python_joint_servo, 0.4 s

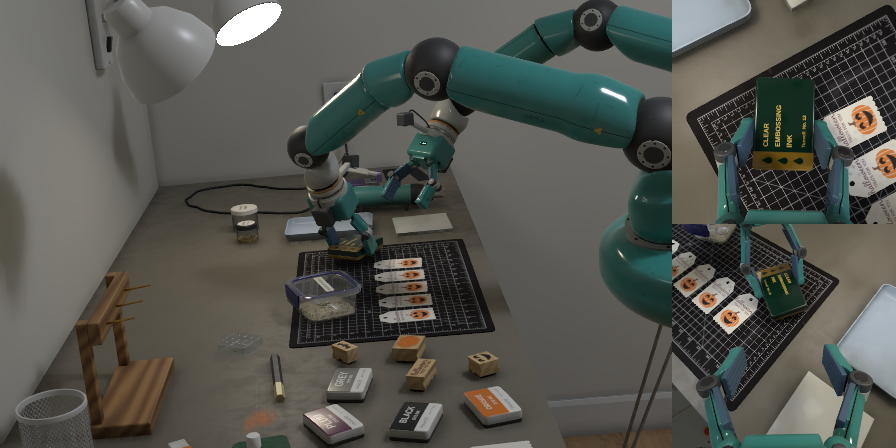R joints -15 70 60 35 45 85, 623 134 830, 6 72 -69, 100 -8 0, 82. L joints 18 58 62 11 57 78, 626 273 782, 12 -46 -88, -97 -24 0, 63. Torso joints 496. Camera -741 1601 1383, 70 -66 -28, -70 -71 -9
right.servo_j([-0.261, 1.229, 1.039, 0.611, 0.789, 1.481])
right.gripper.move(0.082)
left.servo_j([0.322, 1.010, 1.079, 0.188, 0.989, 1.370])
left.gripper.move(0.063)
torso.move(0.496)

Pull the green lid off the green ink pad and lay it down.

right.servo_j([-0.290, 1.314, 0.950, 0.609, 0.780, 1.509])
left.servo_j([0.273, 1.186, 0.760, 0.157, 1.275, 1.179])
left.gripper.move(0.060)
